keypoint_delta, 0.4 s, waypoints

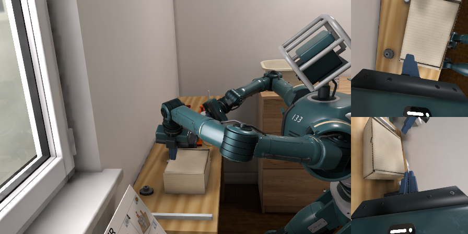R 59 512 1402, -77 36 -54, -46 -89 7, 0. L -45 543 1191, -6 93 36, 98 13 -17, 0. Base. Camera 1484, -2 32 95, 100 7 0

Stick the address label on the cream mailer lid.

R480510367493496506498504506 L500500500 B500500500
